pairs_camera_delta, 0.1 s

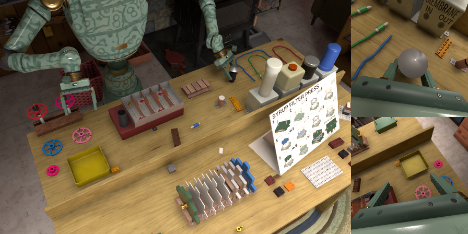R -388 -31 1245, 14 96 23, -96 19 -18, 106. L 311 -228 1644, 52 80 30, -63 60 -49, 52. Base. Camera 1185, 1 -62 -78

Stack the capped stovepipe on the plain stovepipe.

R: position x=-34 y=+9 z=-16 rotation rx=-0.5 ry=+3.3 rz=+4.1 grip=+4 | L: position x=+0 y=+0 z=+0 rotation rx=+0.4 ry=+0.0 rz=-0.2 grip=-26 | base forward=+0 left=+0 turn_left=+0.0
